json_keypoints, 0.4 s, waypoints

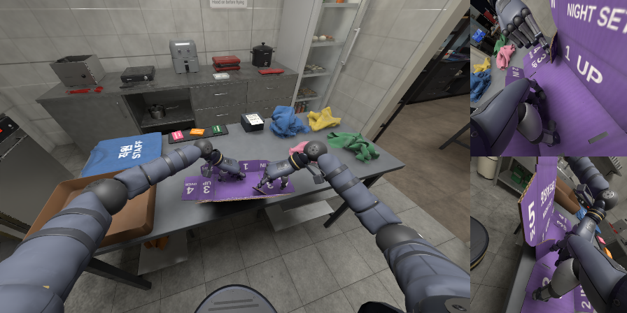R 490 -174 882, 1 13 -99, 1 99 13, 60, tips 15 -5 124, 14 98 126, 6 44 75, -10 40 66, -21 39 60. L 563 -18 839, 2 1 -100, 0 100 1, 29, tips 16 -16 107, 16 -76 107, 6 -44 74, -10 -40 66, -21 -39 60. Base. Camera 125 -5 1418, 72 -5 -69, -7 -100 0
{"right": {"points": [489.3, -188.7, 1001.1, 489.8, -213.5, 877.0, 490.9, -133.8, 887.2], "thumb": [14.8, -4.6, 124.1], "index": [14.3, 97.9, 125.9], "middle": [6.4, 43.5, 74.5], "ring": [-9.8, 40.1, 66.0], "little": [-21.4, 39.1, 59.8]}, "left": {"points": [560.3, -18.7, 958.8, 563.0, 6.6, 839.0, 563.1, -42.4, 838.7], "thumb": [15.7, -15.9, 106.7], "index": [16.2, -76.0, 107.0], "middle": [6.1, -43.8, 74.1], "ring": [-9.8, -40.3, 66.2], "little": [-20.9, -39.2, 60.0]}, "base": [0.0, 0.0, 0.000]}

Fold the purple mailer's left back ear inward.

{"right": {"points": [485.0, -186.2, 1009.9, 485.5, -211.7, 885.7, 486.7, -130.8, 895.9], "index": [14.6, 100.4, 125.1], "middle": [6.3, 43.4, 74.8], "ring": [-9.8, 40.5, 65.8], "little": [-21.1, 39.1, 59.4]}, "left": {"points": [561.1, -13.8, 929.1, 561.4, 15.7, 809.5, 561.2, -40.1, 808.7], "thumb": [15.9, -12.7, 108.6], "index": [14.2, -83.0, 111.0], "middle": [6.1, -43.7, 73.4], "little": [-20.6, -39.3, 60.1]}}
